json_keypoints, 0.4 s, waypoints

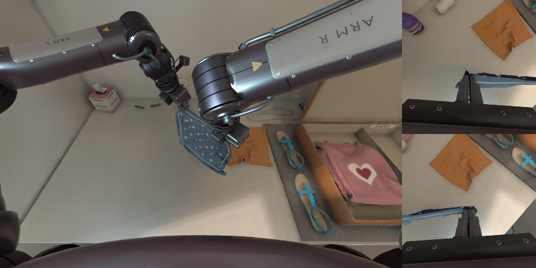R 414 -89 332, 24 -24 -94, -71 -71 0, 1. L 570 69 333, 24 -24 -94, -71 -71 0, 2. Base. Head 0 52. Camera 132 1 725, 62 0 -79, 0 -100 0
{"right": {"points": [385.2, -60.2, 444.8, 421.1, -81.8, 331.9, 406.1, -96.8, 332.0]}, "left": {"points": [540.8, 97.7, 445.5, 562.1, 61.2, 332.6, 577.4, 76.5, 332.6]}, "base": [0.0, 0.0, 0.000], "head": [0.001, 0.902]}

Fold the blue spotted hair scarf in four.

{"right": {"points": [384.2, -61.8, 444.3, 419.6, -83.6, 331.3, 405.4, -97.7, 331.3]}, "left": {"points": [541.7, 96.3, 444.8, 563.7, 60.4, 332.0, 577.8, 74.6, 332.0]}, "base": [0.0, -0.4, 0.000], "head": [0.003, 0.902]}
